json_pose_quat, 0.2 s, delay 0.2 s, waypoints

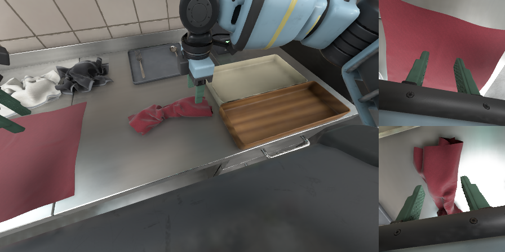R 491 -130 89, 1 0 -100, -100 -1 -1, 61. L 491 310 123, 0 0 -100, -100 -2 0, 42. Base. Head -17 57. Camera 190 -20 389, 52 -16 -84, -29 -96 0
{"right": {"position": [0.491, -0.130, 0.089], "rotation": [0.004, -0.712, 0.703, -0.001], "gripper": 0.061}, "left": {"position": [0.491, 0.310, 0.123], "rotation": [0.001, -0.713, 0.702, 0.000], "gripper": 0.042}, "base": [0.000, 0.000, 0.000], "head": [-0.299, 1.000]}

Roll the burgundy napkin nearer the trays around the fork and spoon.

{"right": {"position": [0.487, -0.135, 0.085], "rotation": [0.004, -0.707, 0.707, -0.001]}, "left": {"position": [0.489, 0.237, 0.113], "rotation": [-0.001, -0.709, 0.705, -0.004], "gripper": 0.048}}
